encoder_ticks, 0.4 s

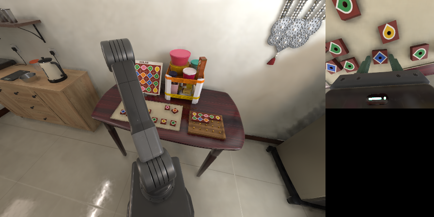R joints -18 53 89 0 38 49, 553 95 29, 0 0 -100, -50 -87 0, 54. Torso joints 470. Base. Camera -87 -8 734, 70 -8 -71, -11 -99 0
1839,2653,3061,2044,2477,2601,54,470,0,0,2048

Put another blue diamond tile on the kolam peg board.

1838,2654,3060,2044,2478,2601,36,470,0,0,2048
